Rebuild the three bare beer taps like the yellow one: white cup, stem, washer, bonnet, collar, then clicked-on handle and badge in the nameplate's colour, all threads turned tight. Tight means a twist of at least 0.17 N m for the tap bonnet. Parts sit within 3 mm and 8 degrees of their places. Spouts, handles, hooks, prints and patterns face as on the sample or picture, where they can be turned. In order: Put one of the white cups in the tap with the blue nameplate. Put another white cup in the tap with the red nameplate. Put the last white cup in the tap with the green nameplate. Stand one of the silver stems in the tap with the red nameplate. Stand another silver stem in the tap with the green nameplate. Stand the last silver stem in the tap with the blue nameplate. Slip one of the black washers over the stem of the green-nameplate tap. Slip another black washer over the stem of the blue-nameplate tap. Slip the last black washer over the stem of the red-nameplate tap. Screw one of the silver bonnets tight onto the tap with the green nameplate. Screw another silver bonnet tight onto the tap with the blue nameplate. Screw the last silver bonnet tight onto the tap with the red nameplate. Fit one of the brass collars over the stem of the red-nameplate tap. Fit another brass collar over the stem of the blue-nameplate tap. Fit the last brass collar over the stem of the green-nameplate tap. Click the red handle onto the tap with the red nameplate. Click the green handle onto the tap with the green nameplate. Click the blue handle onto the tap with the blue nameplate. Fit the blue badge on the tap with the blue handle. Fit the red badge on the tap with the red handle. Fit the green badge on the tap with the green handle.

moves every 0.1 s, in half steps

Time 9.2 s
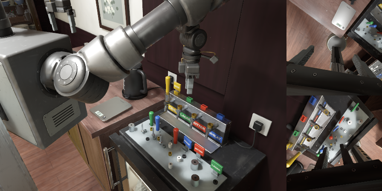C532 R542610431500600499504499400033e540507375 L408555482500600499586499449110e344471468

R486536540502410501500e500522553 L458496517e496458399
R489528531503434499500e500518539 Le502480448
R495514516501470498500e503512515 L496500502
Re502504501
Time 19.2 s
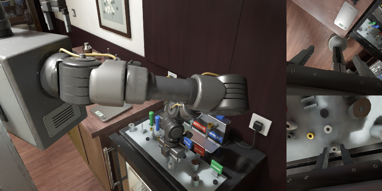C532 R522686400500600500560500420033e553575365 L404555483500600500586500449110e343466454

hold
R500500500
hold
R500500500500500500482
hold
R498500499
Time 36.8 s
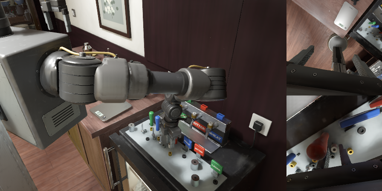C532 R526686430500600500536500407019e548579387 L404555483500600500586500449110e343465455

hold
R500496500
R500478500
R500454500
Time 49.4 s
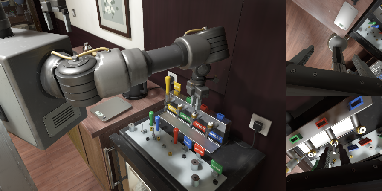C532 R557646452500600500537500407025e547551397 L404555483500600500586500449110e343466454

R496468500
R485460498
R472462496
R454478496500498500500
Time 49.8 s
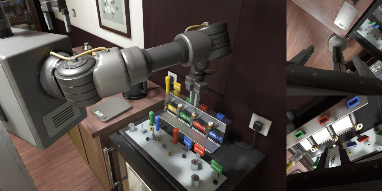C532 R555639451501600500537500407025e547547395 L404555483500600500586500449110e343466454

R433500496499494502500
R414524497499490502500
R401538496500486500500
R394548496500482500500
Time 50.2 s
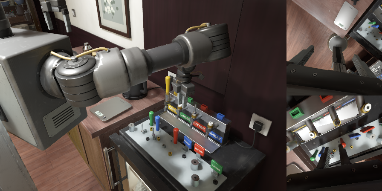C532 R538643451500600500543500410025e547549396 L404555483500600500586500449110e343466454

R393548494500482500500e484526535
R395550495499482502500e483524541
R395554495501482503500
R410558496502486501500
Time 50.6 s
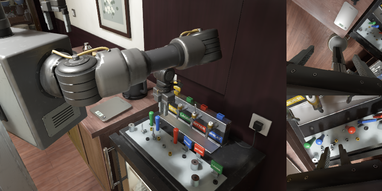C532 R516653450500600500555500416025e544555404 L404554483500600500586500449110e343465455

R427560495500490500500
R455554497500494500500
R480548498500496500500
R497532498
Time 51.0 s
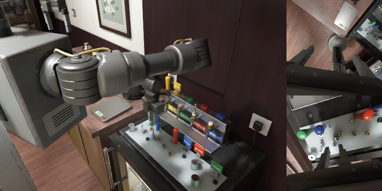C532 R505665449500600500559500419025e540564410 L404555483500600500586500449110e343465455

hold
hold
hold
hold
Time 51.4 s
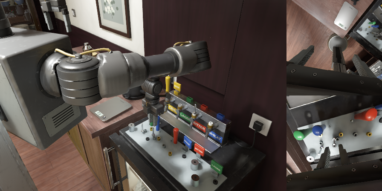C532 R505666449500600500559500420025e539565410 L404555483500600500586500449110e343465455

hold
R501522503
R501544503
R500550500
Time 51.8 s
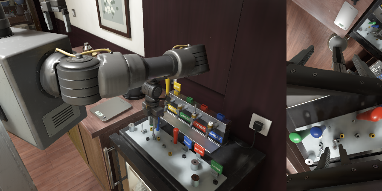C532 R505672449500600500559500420025e539568411 L404555483500600500586500449110e343465455

R501542498
R501530498
R500520500
R498510499
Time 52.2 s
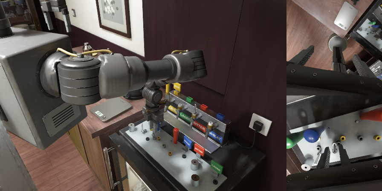C532 R505678449500600500559500420025e538573411 L404555483500600500586500449110e343465455

hold
R500500500
hold
R500500500500500500475
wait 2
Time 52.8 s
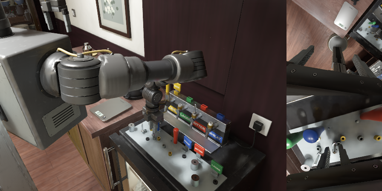C532 R505678449500600500559500420018e537573411 L404555483500600500586500449110e343465455

hold
hold
hold
R500496500
R503478502
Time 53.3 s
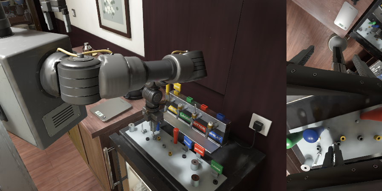C532 R505678449500600500559500420006e537573411 L404555483500600500586500449110e343465455

R510456506
R526430515e515440495
R542410524
R551398532
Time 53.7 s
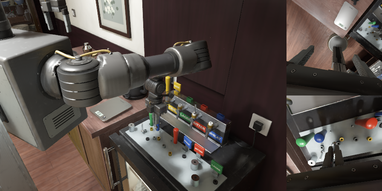C532 R510665452500600501559500420006e540563410 L404555483500600500586500449110e342467454

R554396534
R561400535
R563408539
R568426542
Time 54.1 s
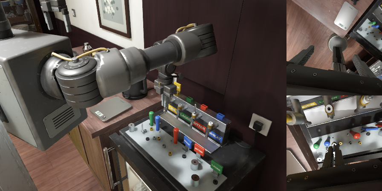C532 R523644459500600500559500420006e541549407 L404555483500600500586500449110e342466454

R570448543
R573472545
R573494545
R559510534
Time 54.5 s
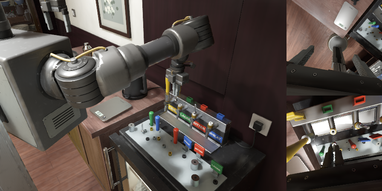C532 R538637468500600500559500420006e538546412 L404555483500600500586500449110e342466454

R536518521
R516516509
hold
hold
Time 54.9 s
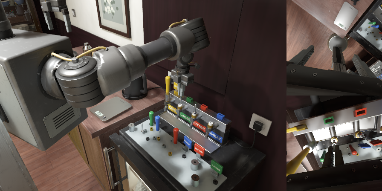C532 R543640471500600500559500420006e537548414 L404555483500600500586500449110e342466454

hold
hold
R500504500
R500510500e498498503
